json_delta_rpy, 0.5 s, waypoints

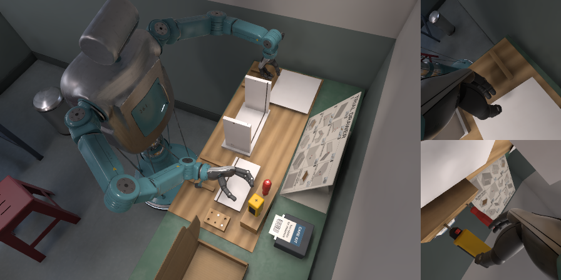R 626 -164 187, 90 -43 -3, 43 90 3, 66, tips 15 6 125, 21 87 125, 4 88 125. L 509 488 96, 57 6 -82, 81 9 57, 26, tips 15 -27 124, 21 -67 126, 4 -68 125. Base. Camera 790 -505 1172, -32 42 -85, 89 45 -11

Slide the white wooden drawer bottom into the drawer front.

{"right": {"position": {"x": -0.1, "y": -0.1, "z": 0.2}, "thumb": {"thumb_x": 0.2, "thumb_y": -0.5, "thumb_z": 0.3}, "index": {"index_x": 0.0, "index_y": 0.0, "index_z": 0.3}, "middle": {"middle_x": 0.0, "middle_y": -0.3, "middle_z": 0.8}}, "left": {"position": {"x": 10.9, "y": 0.1, "z": -60.4}, "rotation": {"roll": -0.1, "pitch": 0.0, "yaw": 0.1}, "thumb": {"thumb_x": 0.6, "thumb_y": -0.2, "thumb_z": 0.2}, "index": {"index_x": 0.1, "index_y": 0.0, "index_z": 0.2}, "middle": {"middle_x": 0.0, "middle_y": 0.2, "middle_z": 0.4}}, "base": {"forward": 0.0, "left": -0.1, "turn_left": 0.0}}
